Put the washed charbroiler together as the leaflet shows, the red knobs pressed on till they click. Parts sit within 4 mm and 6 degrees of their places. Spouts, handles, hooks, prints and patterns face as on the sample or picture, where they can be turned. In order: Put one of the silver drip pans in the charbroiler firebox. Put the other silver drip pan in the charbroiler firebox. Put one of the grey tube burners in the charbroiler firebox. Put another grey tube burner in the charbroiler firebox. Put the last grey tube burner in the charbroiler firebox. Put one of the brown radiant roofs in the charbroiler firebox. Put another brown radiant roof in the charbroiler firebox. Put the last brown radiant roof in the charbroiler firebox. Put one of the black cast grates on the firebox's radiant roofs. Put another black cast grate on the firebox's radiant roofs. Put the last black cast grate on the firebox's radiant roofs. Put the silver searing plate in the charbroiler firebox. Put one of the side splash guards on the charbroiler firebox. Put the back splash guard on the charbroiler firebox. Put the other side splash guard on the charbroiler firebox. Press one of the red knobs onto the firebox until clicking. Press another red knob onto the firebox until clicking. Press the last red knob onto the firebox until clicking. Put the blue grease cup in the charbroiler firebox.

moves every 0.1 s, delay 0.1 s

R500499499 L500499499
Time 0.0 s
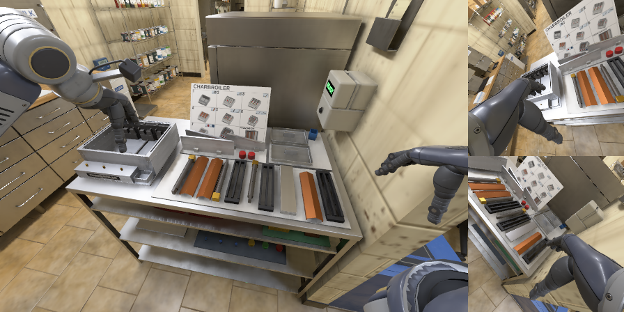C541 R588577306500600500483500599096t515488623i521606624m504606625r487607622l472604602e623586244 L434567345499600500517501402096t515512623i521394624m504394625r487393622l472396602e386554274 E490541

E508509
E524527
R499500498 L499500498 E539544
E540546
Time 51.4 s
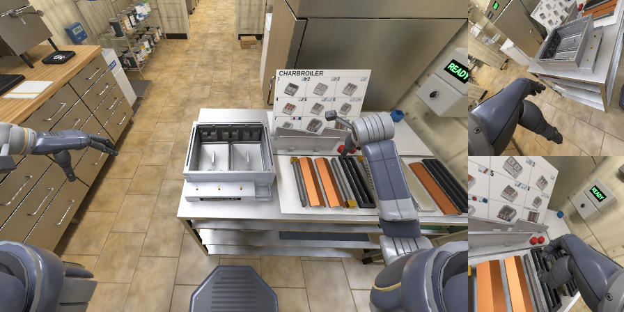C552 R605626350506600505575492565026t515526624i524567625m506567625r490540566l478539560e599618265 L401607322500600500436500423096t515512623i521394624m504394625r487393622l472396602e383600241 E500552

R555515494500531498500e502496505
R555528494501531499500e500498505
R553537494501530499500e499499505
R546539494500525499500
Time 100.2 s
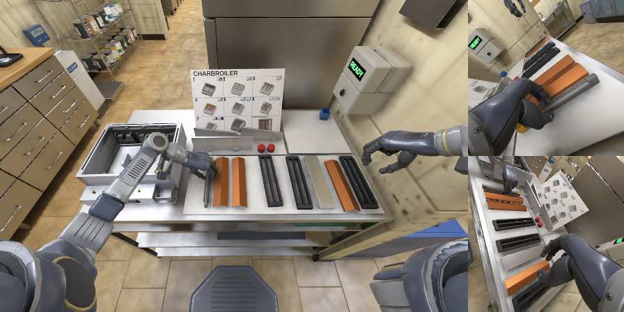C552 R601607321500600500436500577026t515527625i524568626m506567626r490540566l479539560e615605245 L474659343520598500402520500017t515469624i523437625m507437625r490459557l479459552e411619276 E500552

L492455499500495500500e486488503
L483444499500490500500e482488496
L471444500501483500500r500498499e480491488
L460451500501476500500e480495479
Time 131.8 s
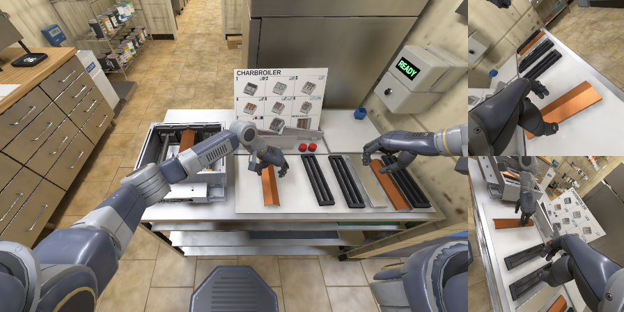C552 R601607321500600500436500577026t515527625i524568626m506567626r490540566l479539560e615605245 L536650341500600500400500500063t515493624i524414625m507414626r490460566l478461559e444606304 E500552

L500513499
L500516499
L499517499
L499514499
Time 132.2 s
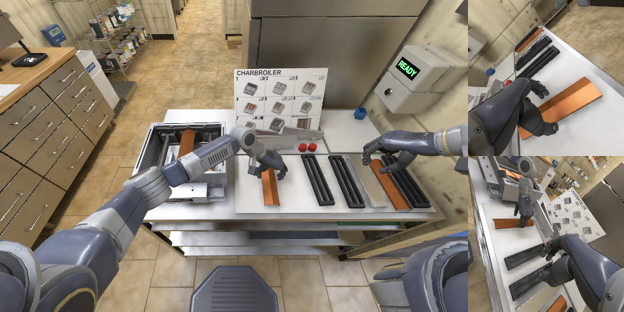C552 R601607321500600500436500577026t515527625i524568626m506567626r490540566l479539560e615605245 L536656341500600500400500500063t515493624i524414625m507414626r490460566l478461559e445608302 E500552

L499510498
L499505499
L498503499
hold
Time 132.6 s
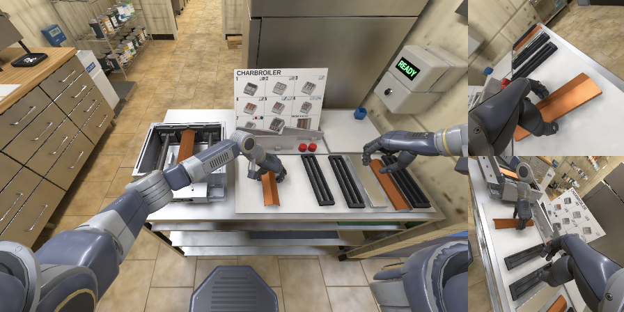C552 R601607321500600500436500577026t515527625i524568626m506567626r490540566l479539560e615605245 L537660341501600500400501500063t515493624i524414625m507415625r490460566l478461559e446609301 E500552

hold
Lt500495500i500505500m500505500
hold
Li500505500
Li500505500
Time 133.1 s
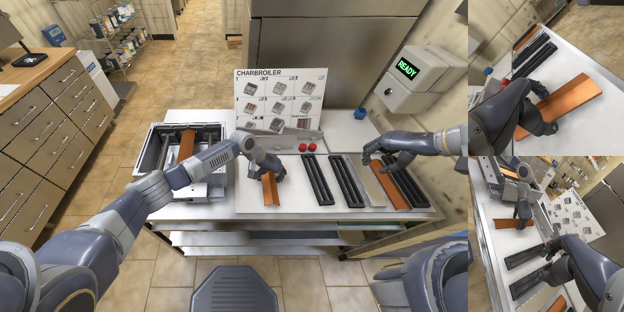C552 R601607321500600500436500577026t515527625i524568626m506567626r490540566l479539560e615605245 L537660341501600501400501500061t515492624i524418626m507415625r490460566l478461559e446609301 E500552

Li500505500m500505500
Lt500495500i500505500m499500500
Li499501500
hold
Lt501495500
Lt501495500i500501500
Lt501495500i500501500
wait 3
Lt501496500m500501500
Lt501488499i499505499m500505499r500500498l501500499
Lt502481498i499509499m500509499r500500497l501500497
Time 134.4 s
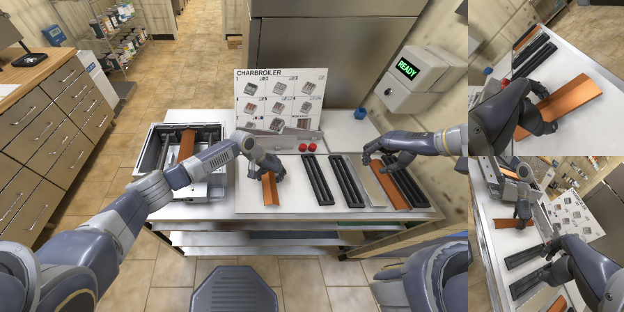C552 R601607321500600500436500577026t515527625i524568626m506567626r490540566l479539560e615605245 L537660341500600500400500500058t514490624i524419626m506416625r490460566l478461559e446609301 E500552

Lt502477497i499511499m500510499r500500497
Lt502478497i499512499m500508499r500500497l501500497
Li499513499m500508499r500500497
Lr500500497l500499498
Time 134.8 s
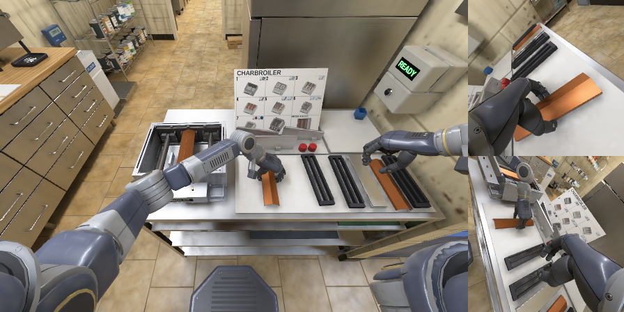C552 R601607321500600500436500577026t515527625i524568626m506567626r490540566l479539560e615605245 L537660342500600500400500500051t515487624i524421625m506420625r490460562l479461556e446609301 E500552

Lt501478496r500500497l500500498
hold
L497500499i499512498m500508498r500499498l500499498
L495496500
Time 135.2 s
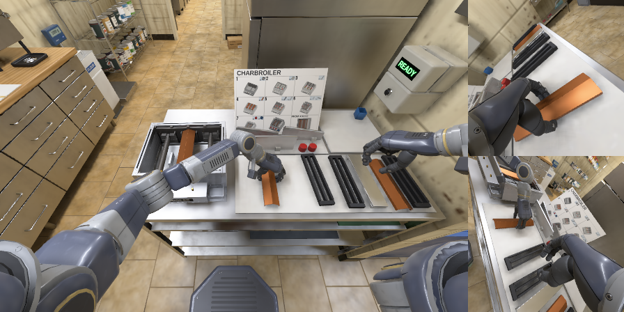C552 R601607321500600500436500577026t515527625i524568626m506567626r490540566l479539560e615605245 L537660342501600500400501500051t515487624i524421626m506421625r490460559l479460553e446609301 E500552

L486486502500500501500e489494504
L474471504501500501500r499499499l500499499e479490505
L461457507502500502500e472488505
L450445509502499503500e467484505
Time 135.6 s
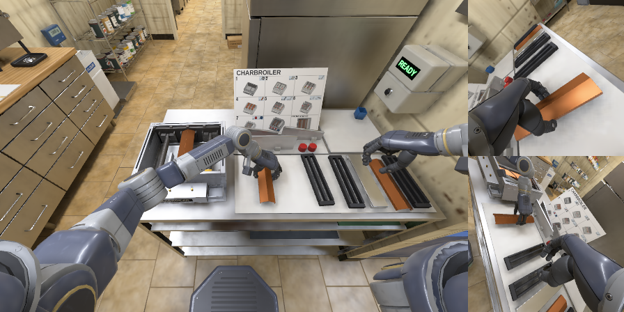C552 R601607320500600500436500577026t515527625i524568626m506567626r490540566l479539560e615605244 L530655342499600501400499500051t514486624i524421626m506420625r490459557l478459552e440608301 E500552

L444440510502499504500t502479497r500499499e465480505
L442442511502499504500e466477504
L442452511502500504500e468479501
L441464511502500504500e470483497
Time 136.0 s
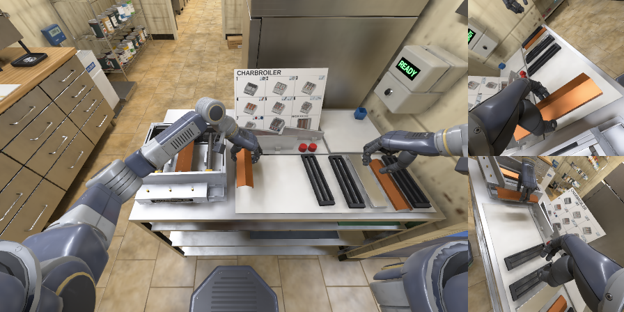C552 R601607320500600500437500577026t515527625i524568626m506567626r490540566l479539560e615605244 L507631347494600504400494498051t514486624i524421626m506420625r490458556l478458551e425600303 E500552

L440478511502499504500e471488492
L441488511502499504500e473492489
L441495510502499504500e475495487
L441498510502500504500e477495487
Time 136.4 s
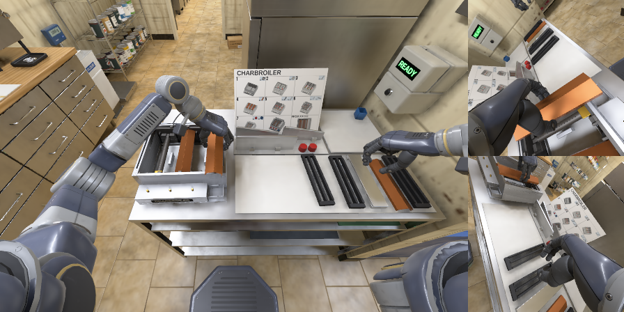C552 R601607320500600500436500577026t515527625i524568626m506567626r490540566l479539560e615605244 L481621353488599508401488497051t514487624i524421625m506421625r490458556l478458551e412595299 E500552

L441499511502500504500e479495487
L441499511503499504500e481494488
L442499511503499504500e483493489
L443498510502499505500e485491491
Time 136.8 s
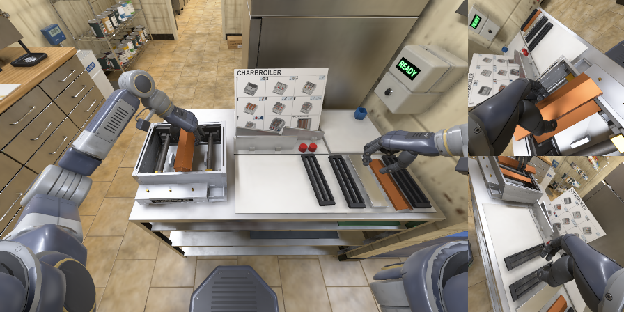C552 R601607320500600500437500577026t515527625i524568626m506567626r490540566l479539560e615605244 L455621358483598511402483495051t514486624i524421625m506420625r490458556l478458551e402594293 E500552

L449500509502499504500e488492492
L457503507502499503500e491495493
L470506504e494497496
L484507502501500502500
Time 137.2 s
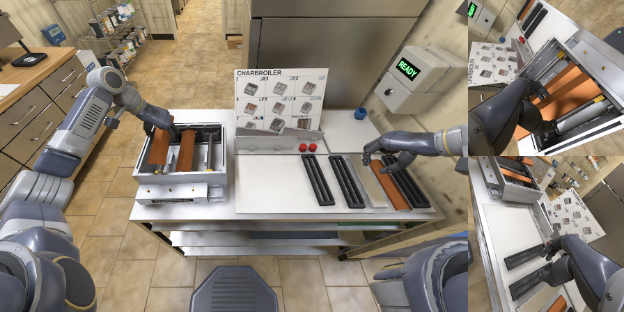C552 R601607320500600500436500577026t515527625i524568626m506567626r490540566l479539560e615605244 L433622363477596514403478493051t515486624i524421625m506420625r490458556l478458551e397591289 E500552

L494506500
L499502499
hold
hold
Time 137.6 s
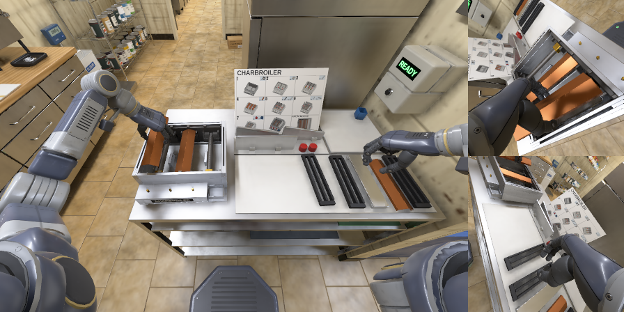C552 R601607320500600500436500577026t515527625i524568626m506567626r490540566l479539560e616605244 L428625364476596514403476493051t515486624i524421625m506420625r490458556l478458551e396591288 E500552

hold
hold
hold
hold
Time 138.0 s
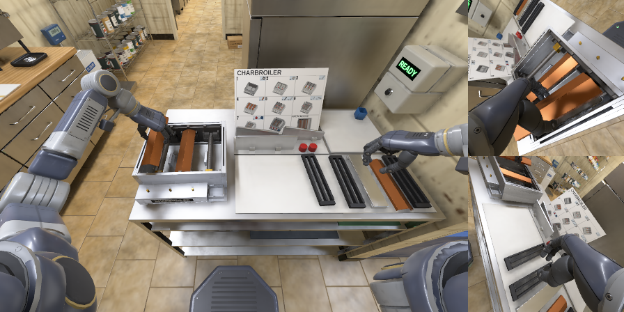C552 R601607320500600500436500577026t515527625i524568626m506567626r490540566l479539560e616605244 L428625364475596514403476493051t515486624i524421625m506420625r490458556l478458551e396591288 E500552

L501498498
hold
hold
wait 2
L501499498500499500500
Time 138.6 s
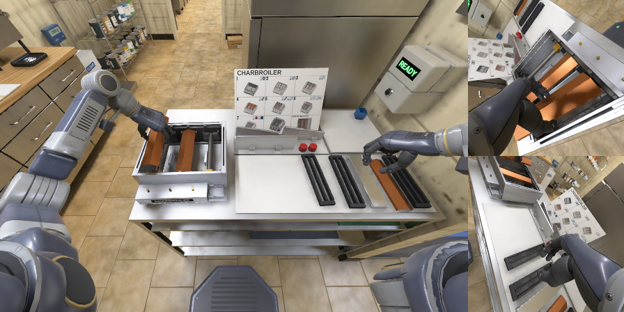C552 R601607320500600500436500577026t515527625i524568626m506567626r490540566l479539560e616605244 L429625364475596515403476493051t515486624i524421625m506420625r490458556l478458551e396591288 E500552

L502500497
L501501497501499500500
L500505498
L500510499
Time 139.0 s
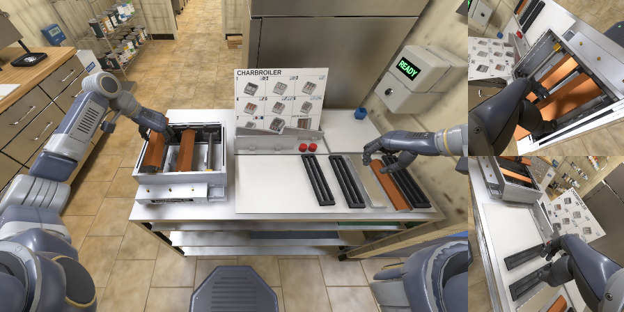C552 R601607320500600500436500577026t515527625i524568626m506567626r490540566l479539560e615605244 L429626363475596515403476492051t515486624i524421625m506420625r490458556l478458551e396592287 E500552

L500512499
L500511498
L500509498t503478497
L500508498
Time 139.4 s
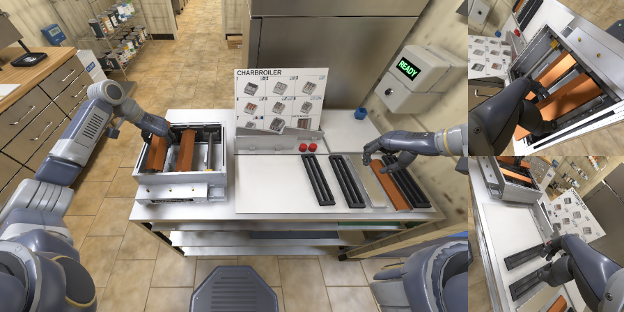C552 R601607320500600500436500577026t515527625i524568626m506567626r490540566l479539560e616605244 L429631363475596515403476492051t515486624i524421625m506420625r490458556l478458551e397595286 E500552

L500506499
L500503499
L500501496
L500500494499500500500
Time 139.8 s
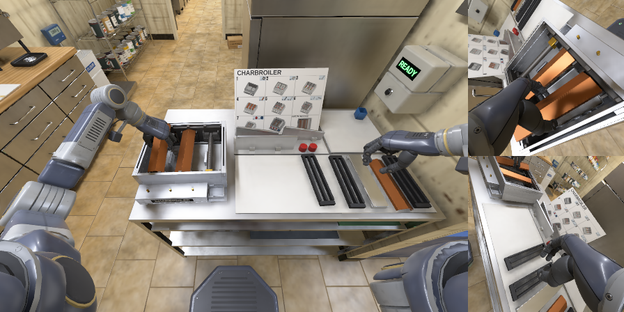C552 R601607320500600500436500577026t515527625i524568626m506567626r490540566l479539560e616605244 L429634363475596515403476492051t516486625i524421625m506420625r490458556l478458551e397597285 E500552

L500502496496500500500
L500506498492500500500
L500508499490500500500
L500507500490500500500
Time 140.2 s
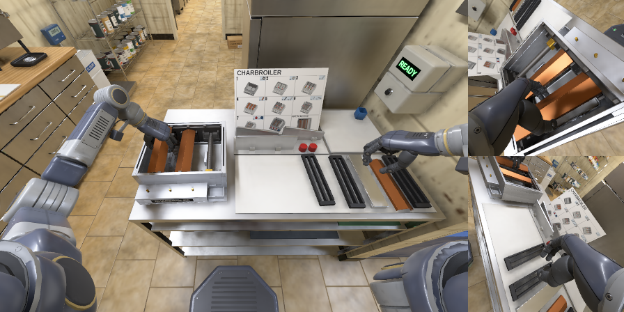C552 R601607320500600500437500577026t515527625i524568626m506567626r490540566l479539560e615605244 L429637362475597507403476494051t515486625i524421625m506420625r490458556l478458551e398596287 E500552

L502503500494500500500
L503501499498500498500
L500502499500500491500
L497504499501500485500
